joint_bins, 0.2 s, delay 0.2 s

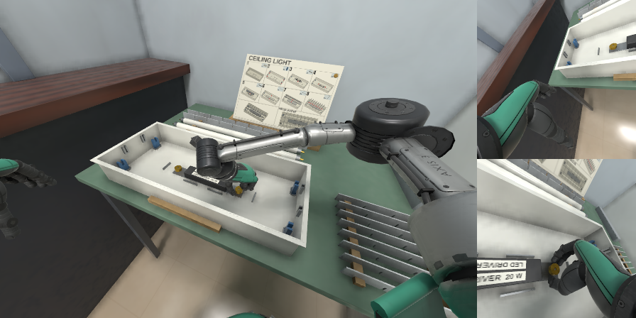R joints 104 35 -106 111 68 -107 147, 469 -157 24, 0 0 -100, 32 -95 0, 30, tips 13 26 124, 24 70 125, 5 71 125, -10 42 58, -22 40 53. L joints 29 45 3 132 45 -104 27, 461 285 141, 0 0 -100, -100 0 0, 96, tips 15 12 123, 21 -106 124, 4 -106 125, -13 -107 122, -28 -104 102. Torso joints 201. Base. Head -19 31. Camera 163 -29 436, 71 -28 -65, -32 -95 6

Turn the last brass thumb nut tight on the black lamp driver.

138 144 115 153 101 155 83 84 129 128 128 128 128 128 128 128 128 128 128 129 128 128 128 127 128 128 128 127 128 128 255 128 128 128 128 128 128 128 128 128 128 128 128 128 128 128 129 128 128 128 128 128
